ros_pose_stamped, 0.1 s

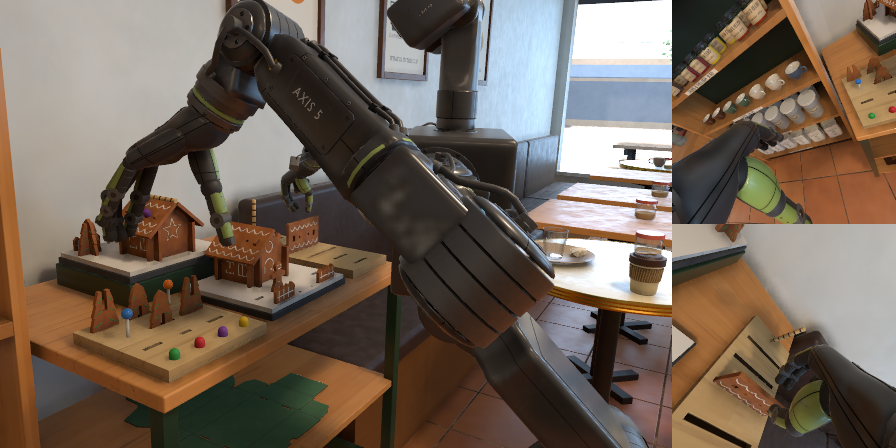R 407 -485 940, -13 -29 -95, 92 -39 -1, 27, tips 15 26 124, 24 67 125, 7 68 126, -10 40 66, -22 39 59. L 305 399 1085, 0 0 -100, -100 0 0, 96, tips 15 12 123, 21 -106 124, 4 -106 125, -13 -107 122, -28 -104 102. Base. Camera 11 958 1236, 20 -95 -22, -98 -21 2
right_pose: {position: {x: 0.4071, y: -0.4854, z: 0.9400}, orientation: {x: 0.821, y: 0.548, z: -0.137, w: 0.086}}
right_gripper: {position: 0.0266}
right_thumb: {thumb_x: 0.0151, thumb_y: 0.0258, thumb_z: 0.1243}
right_index: {index_x: 0.0239, index_y: 0.0673, index_z: 0.1251}
right_middle: {middle_x: 0.0067, middle_y: 0.0676, middle_z: 0.1256}
right_ring: {ring_x: -0.0099, ring_y: 0.0402, ring_z: 0.0661}
right_little: {little_x: -0.0216, little_y: 0.0390, little_z: 0.0594}
left_pose: {position: {x: 0.3047, y: 0.3989, z: 1.0854}, orientation: {x: 0.707, y: -0.707, z: 0.000, w: 0.000}}
left_gripper: {position: 0.0960}
left_thumb: {thumb_x: 0.0151, thumb_y: 0.0120, thumb_z: 0.1231}
left_index: {index_x: 0.0211, index_y: -0.1057, index_z: 0.1242}
left_middle: {middle_x: 0.0040, middle_y: -0.1062, middle_z: 0.1253}
left_ring: {ring_x: -0.0125, ring_y: -0.1069, ring_z: 0.1215}
left_little: {little_x: -0.0281, little_y: -0.1044, little_z: 0.1022}
base: {forward: 0.0000, left: 0.0000, turn_left: 0.000}

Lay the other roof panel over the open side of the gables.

right_pose: {position: {x: 0.4053, y: -0.4961, z: 0.9216}, orientation: {x: 0.811, y: 0.560, z: -0.139, w: 0.098}}
right_gripper: {position: 0.0272}
right_thumb: {thumb_x: 0.0144, thumb_y: 0.0256, thumb_z: 0.1241}
right_ring: {ring_x: -0.0099, ring_y: 0.0403, ring_z: 0.0660}
right_little: {little_x: -0.0212, little_y: 0.0395, little_z: 0.0590}
left_pose: {position: {x: 0.3045, y: 0.3988, z: 1.0855}, orientation: {x: 0.707, y: -0.707, z: -0.001, w: 0.000}}
base: {forward: -0.0002, left: -0.0001, turn_left: 0.000}
